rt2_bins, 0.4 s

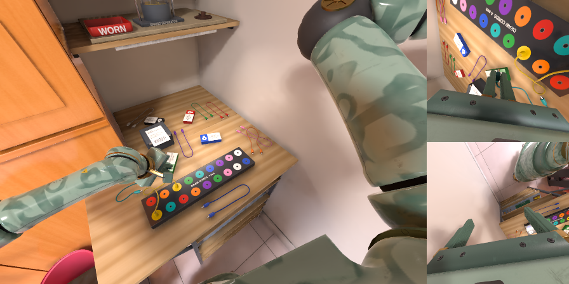R 141 -489 380, 0 0 -100, 0 100 0, 110. L 501 14 107, 41 -41 -81, -40 72 -56, 11. Base. Head -20 47. Camera 135 -28 590, 64 -24 -73, -34 -94 0

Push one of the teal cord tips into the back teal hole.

0 128 128 128 128 128 128 0 119 87 125 199 90 71 255 128 128 128 128 128
